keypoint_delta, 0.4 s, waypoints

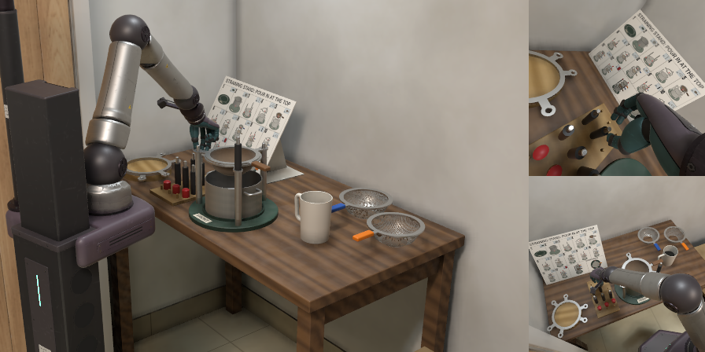R -191 806 2279, 0 100 1, 41 0 91, 24, tips 15 27 124, 23 67 125, 7 66 126, -10 40 66, -22 39 60. Base. Camera 937, 0 36 93, 100 -1 0

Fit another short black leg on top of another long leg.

R500547500498500495502500503t500500500m500500500r500500500l500500500 B500500500
